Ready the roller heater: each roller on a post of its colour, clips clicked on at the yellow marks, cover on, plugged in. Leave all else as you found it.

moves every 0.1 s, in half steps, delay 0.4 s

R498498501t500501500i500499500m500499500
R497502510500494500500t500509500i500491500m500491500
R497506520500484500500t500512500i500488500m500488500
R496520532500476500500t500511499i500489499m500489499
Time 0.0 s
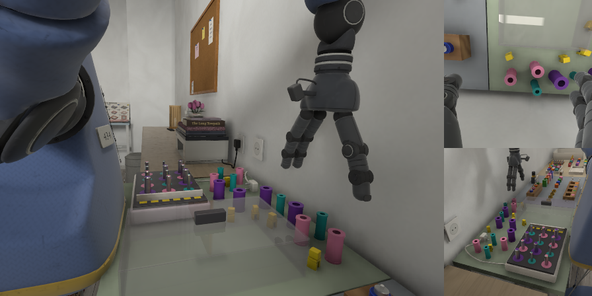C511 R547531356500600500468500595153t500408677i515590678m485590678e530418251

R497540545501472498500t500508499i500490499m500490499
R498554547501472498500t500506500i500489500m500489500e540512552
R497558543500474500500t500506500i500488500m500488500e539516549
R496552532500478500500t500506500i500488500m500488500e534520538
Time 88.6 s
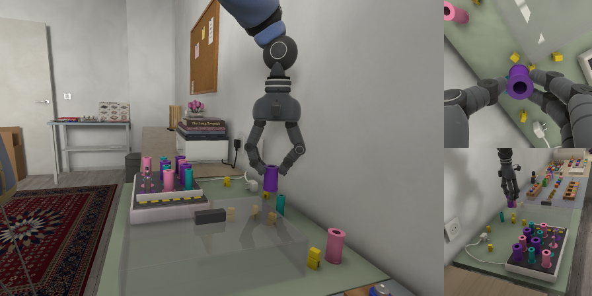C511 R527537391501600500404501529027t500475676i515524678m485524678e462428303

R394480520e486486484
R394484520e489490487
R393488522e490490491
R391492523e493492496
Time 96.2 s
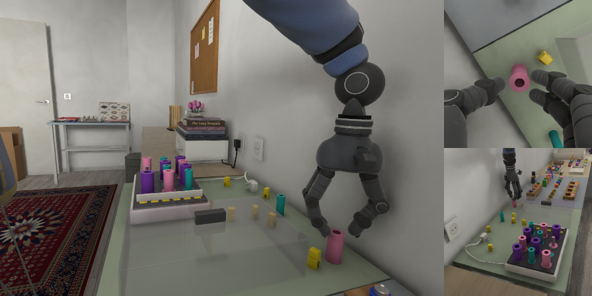C511 R559560355499600499402499520033t500472676i515527678m485527677e469444297

hold
hold
Rt500504500i500496500m500496500
Rt500505500m500495500
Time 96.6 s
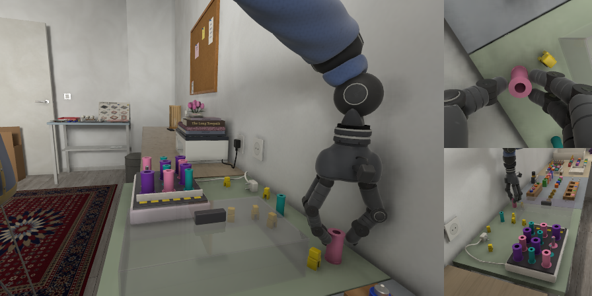C511 R559563355499600499402499520032t500472676i515526678m485527678e469445297

Rt500505500i500496500m500495500
Rt500505500i500496500m500495500
Rt500501500i500496500m500498500
Ri500500501
Rt500507498i500497499m500495498
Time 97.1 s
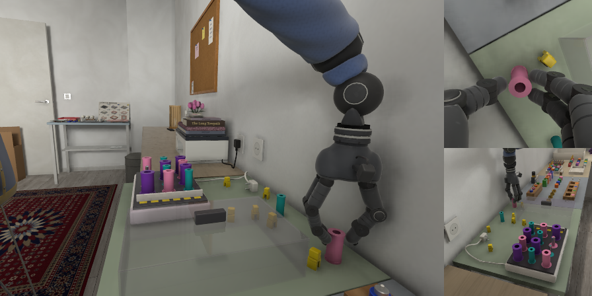C511 R559563355499600499402499520026t500475677i515524678m485524678e469445297

Rt500513495i500492497m500490496
R498494501t500517493i500488495m500487495
R498478501t500515494i500489496
R496458501i500489496m500487496
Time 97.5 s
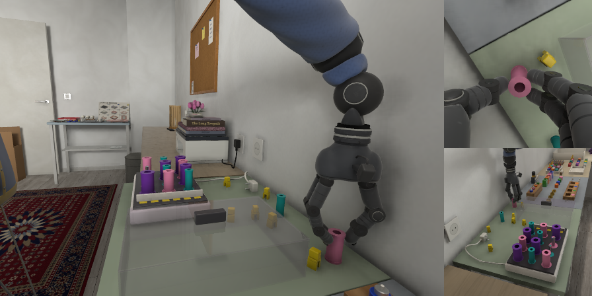C511 R559562355499600499402499520025t500476677i515522678m485523679e469445297

R491436504
R480424511
R454426527
R427440541e476462488
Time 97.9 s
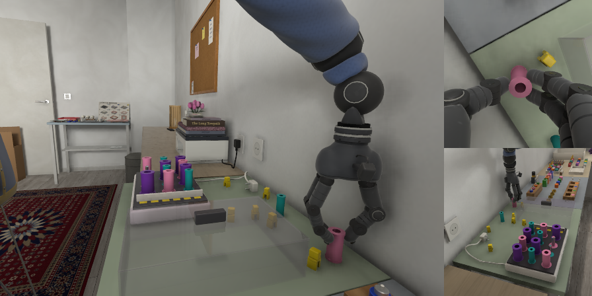C511 R559561355499600499402499520021t500478676i515521678m485522678e469444297

R413452548e477466486
R408458550e479474484
R406466552e483480485
R405470554e486484490
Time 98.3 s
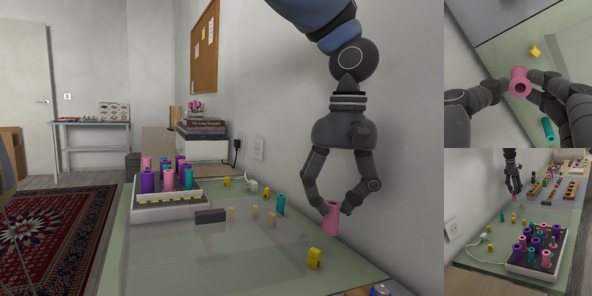C511 R555547358500600500402500520021t500478676i515521678m485522678e465437296

R403474553e487486493
R403476553e491488496
R403478553e492486500
R401480555
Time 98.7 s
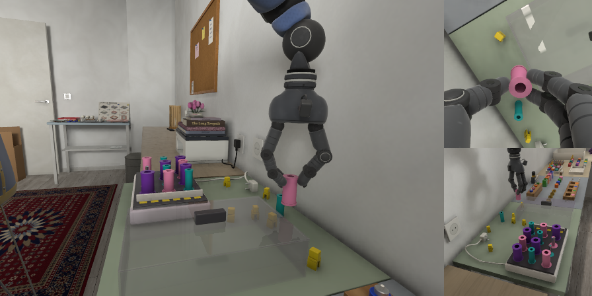C511 R533537370500600499402501520021t500478676i515521678m485522678e458428290

R400482557
R403484555e494484515
R403486555e481460526
R401488555e480460528
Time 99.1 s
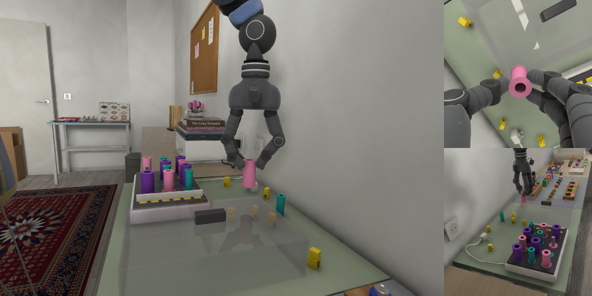C511 R512532381501600499402501520021t500478676i515521678m485522678e455424290

R398490556e491478527
R401494555e500490525
R403496555e505492530
R403500555e505494535
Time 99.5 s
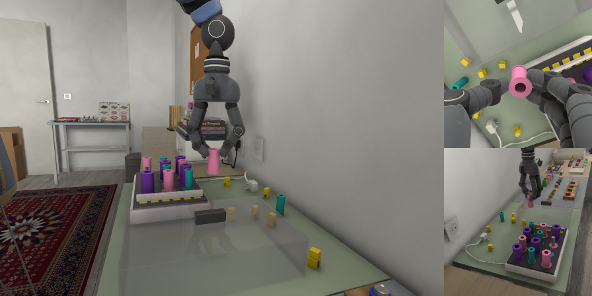C511 R491529393500600499402501520021t500478676i515521678m485522678e451416295

R400504557499500502500e508496541
R401510555e509498546
R413518550e511502544
R427528541e517510539
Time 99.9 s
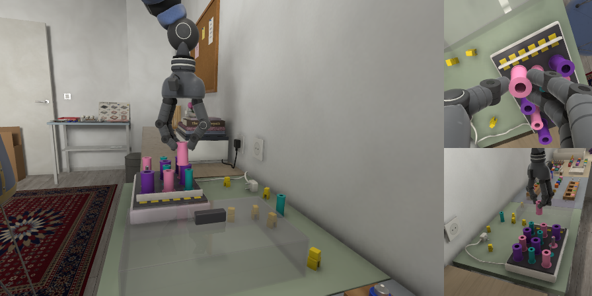C511 R473528403500600499402501520021t500478676i515521678m485522678e451413300

R449532528e519516530
R471532517e518520517
R485520509
hold
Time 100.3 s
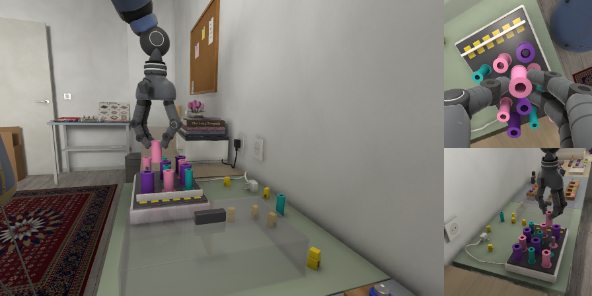C511 R451531415501600499402501520021t500478676i515521678m485522678e452411313

hold
hold
R501502502503500503500
R503506503503502505500
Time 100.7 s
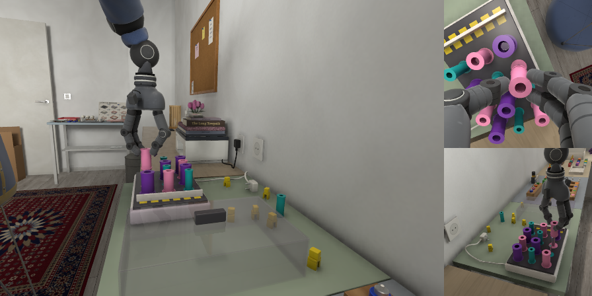C511 R445537418500600499402500520021t500478676i515521678m485522678e454413316

R504508501
R499510502502500501500
R495514503
R496518501
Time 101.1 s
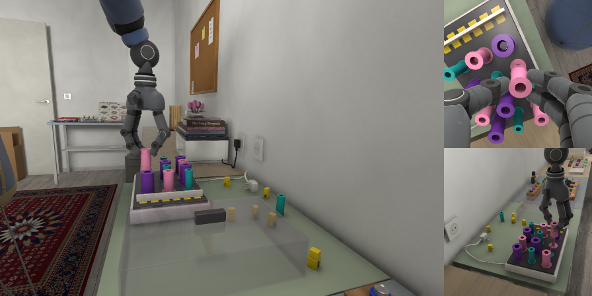C511 R446537419498600500402498520021t500478676i515521678m485522678e455415314

R498526501
R498534501
R498534501e514518510
R498528501
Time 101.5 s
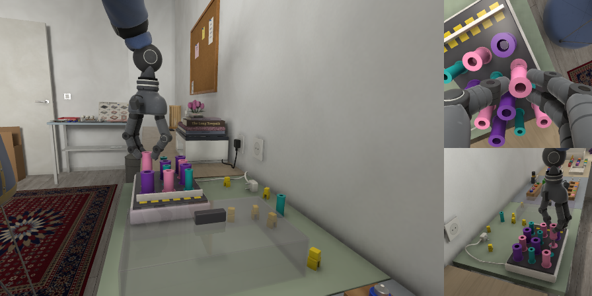C511 R446540419497600501402497521021t500478676i515521678m485522678e457417315

R498518501
R498510501
hold
hold
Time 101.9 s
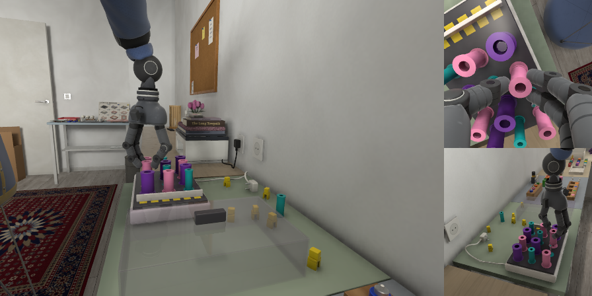C511 R446548419497600501402497521021t500478676i515521678m485522678e460421317

R498498501
hold
Rt500511496i500491497m500490497
Rt500504499i500497499m500497499
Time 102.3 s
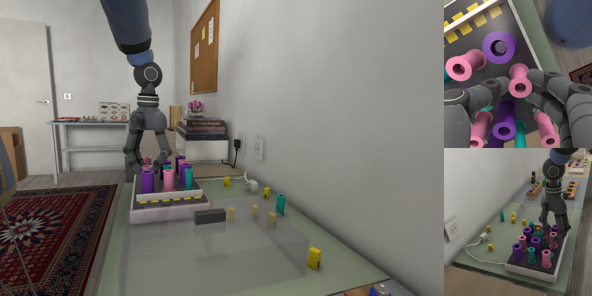C511 R446550419497600501402497521021t500478676i515521678m485522678e461422317

R498500501t500499500i500501500m500501500
Rt500498500i500502500m500502500
R498494501t500497500i500503500m500503500
R498478501t500496500i500504500m500504500
R500460500
R509444498e480474482
R524438496t500499500i500501500e476472479
R556458490t500499500i500501500e488488476
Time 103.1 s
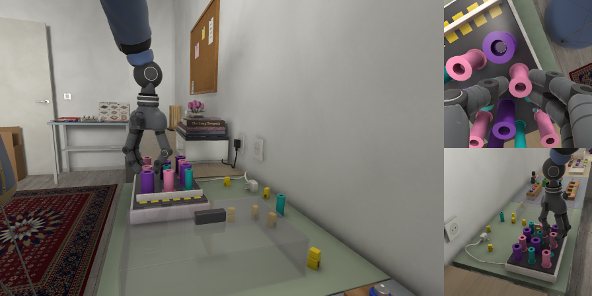C511 R446549419497600501402497521027t500475676i515524678m485525678e461422317

R591482484t500499500e500508477
R606500480498500499500e509516482
R606506480e511518488
R602508481e512518493
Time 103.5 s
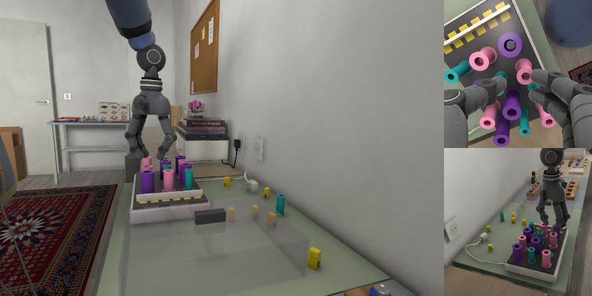C511 R453537418497600501402497520033t500472676i515527678m485528678e456416312

R602510481e511518497
R604512482e514518502
R604516482e515520506
R604518482499500496500e516522510
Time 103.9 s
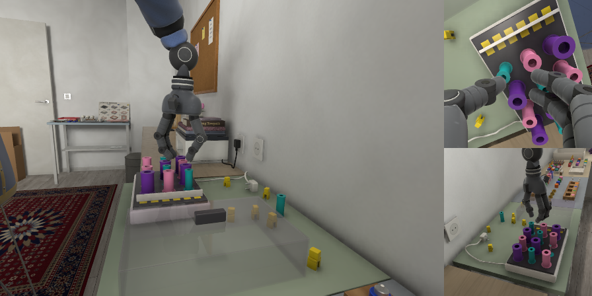C511 R477539413496600501402496520034t500471676i515527678m485528678e458419309

R602518481e517524515
R602518481e520524520
R604520484e520526526
R604522484e521528530
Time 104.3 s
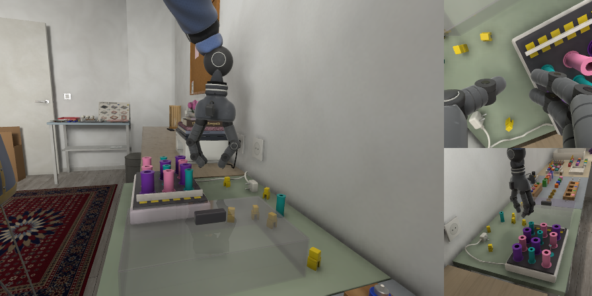C511 R497542409496600501402496520034t500471676i515527678m485528678e460422310

R600522483e523534531
R591522484e529550522
R578522487499500496500e530554520
R558522490
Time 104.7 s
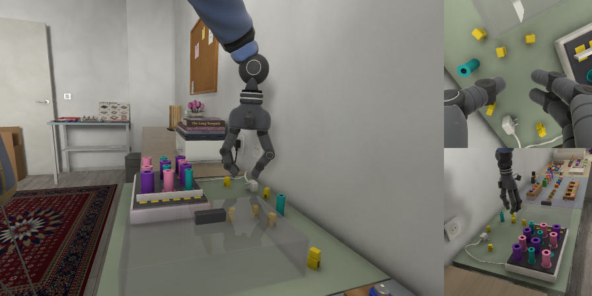C511 R523548404497600500402497520034t500471676i515527678m485528678e465428316

R538518496
R516508500
R502502501
hold
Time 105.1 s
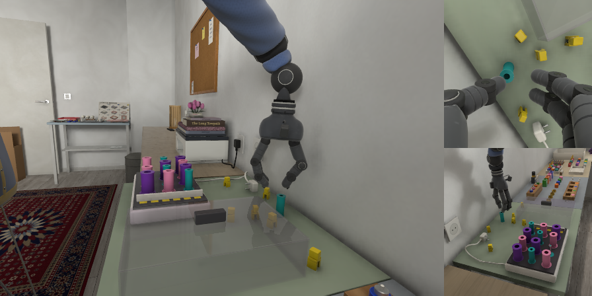C511 R541553401497600500402497520034t500471676i515527678m485528678e470437321

R498496501501500498500
R497498503t500504500i500496500m500496500
R495508503t500503499i500498499m500497499
R496518501501500498500t500502500i500497500m500497500
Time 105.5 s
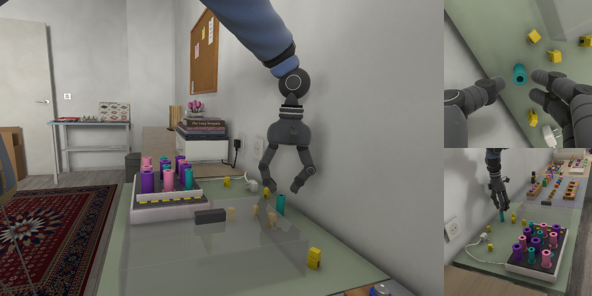C511 R543555400498600500402498520034t500471676i515527678m485528678e471438322

R498526501t500504499i500497499m500496499
R498526501t500509497i500493498m500493498
R498522501t500501500i500499500m500498500
R498514501t500497502i500502501m500502501
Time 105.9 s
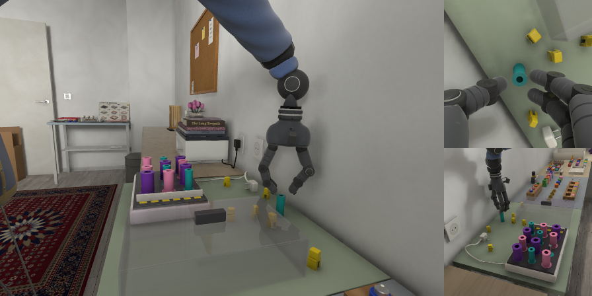C511 R543556401499600500402499520028t500474676i515525677m485525678e471439322

Rt500495502
hold
R498496499
hold
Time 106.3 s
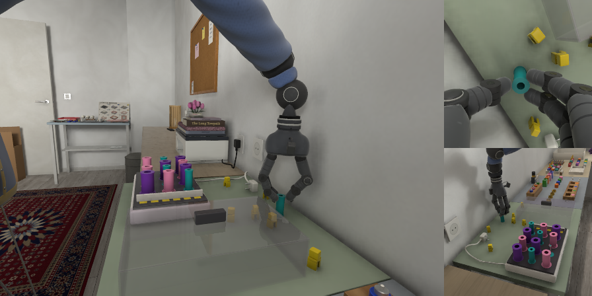C511 R543562401499600501402499520022t500477676i515522677m485521678e472443321

Rt500504500i500497500m500496500
Rt500505500i500496500m500495500
Rt500505500m500495500
Rt500505500i500496500m500495500
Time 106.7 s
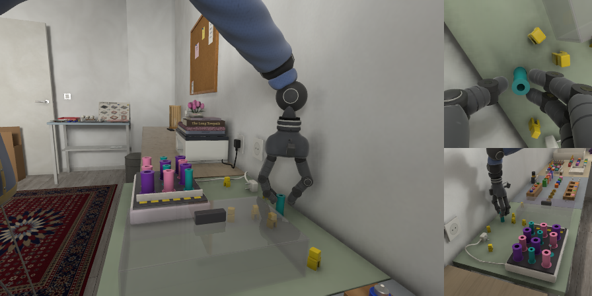C511 R543562401500600501402499520026t500475676i515523678m485523678e472443321

Rt500505500i500496500m500495500
Rt500499500i500501500m500498500
Rt500505498i500497499m500496498
Rt500511495i500492497m500492496
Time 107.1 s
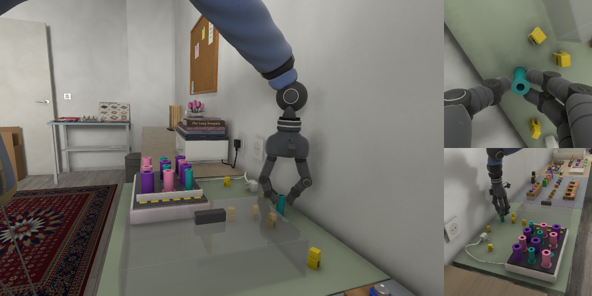C511 R543563401500600501402499520017t500480676i515520678m485518678e472443320

R498494501t500516494i500488496m500490496
R496478501t500514494
R496458501m500490496
R491438502i500488496
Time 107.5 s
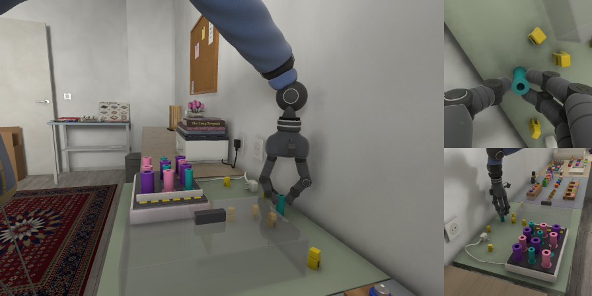C511 R543563401500600501402499520013t500482676i515519678m485515678e472443321

R481426508e483462510
R452426516498502499500
R421438525498504499500
R406452529
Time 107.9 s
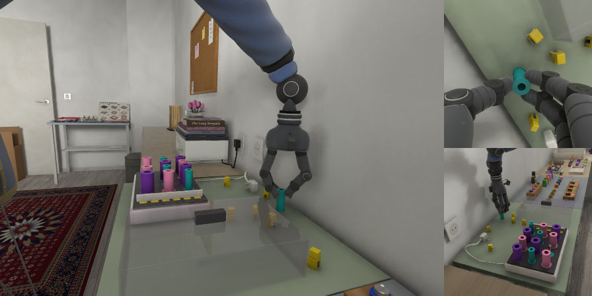C511 R543555401500600501402500520011t500483676i515518678m485515677e471439320

R401462530499502502500
R397470531e487480488
R396474535499502502500e487480493
R394478534e491484496
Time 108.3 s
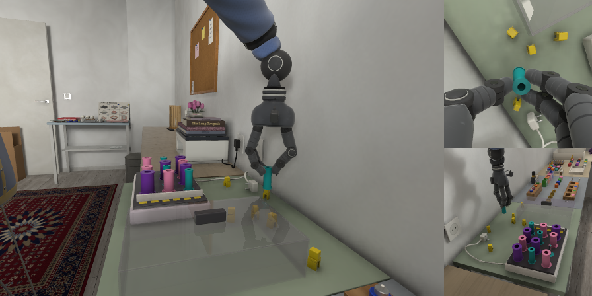C511 R528541405501600500402501522011t500483676i515518678m485515677e465429317

R394480534499502502500e493488496
R394482534501504502500e494490500
R394486534e495492505
R394488534e496492509
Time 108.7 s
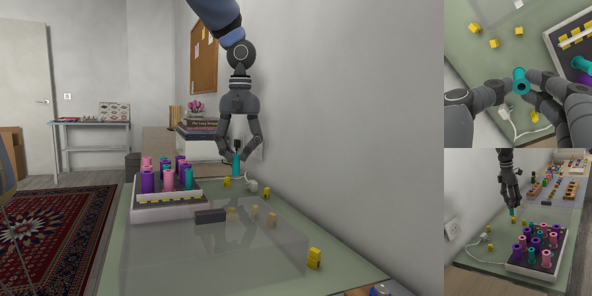C511 R506536412501600500403501523011t500483676i515518678m485515677e462424314

R394490534499502502500e496492515
R394492534e497494518
R391494536499502502500e500496523
R391498536e501496527
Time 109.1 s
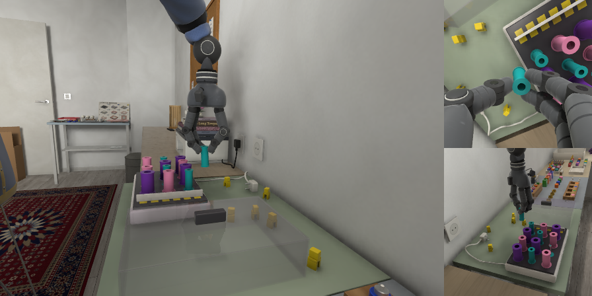C511 R484532419501600500403501525011t500483676i515518678m485515677e459420315

R394502534501502504500e500496531
R405508531501504504500
R416514528
R439520519499502502500
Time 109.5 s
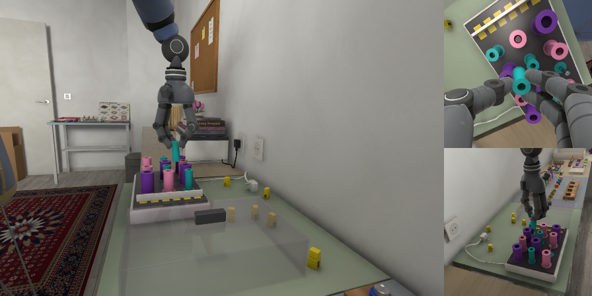C511 R461531426501600500404501527011t500483676i515518678m485515677e458418320

R462520513
R481512508
hold
hold
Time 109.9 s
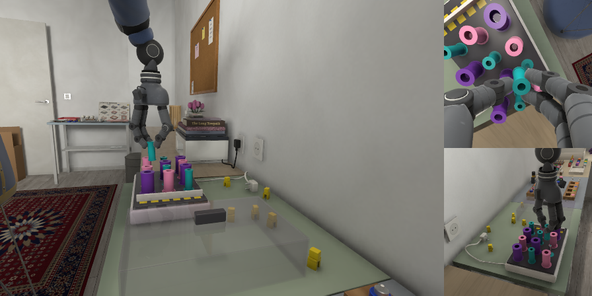C511 R443534432500600500404500529011t500483676i515518678m485515677e459417328

R499504502500500506500
R501508504499500510500
R501512502
R499512502499500502500
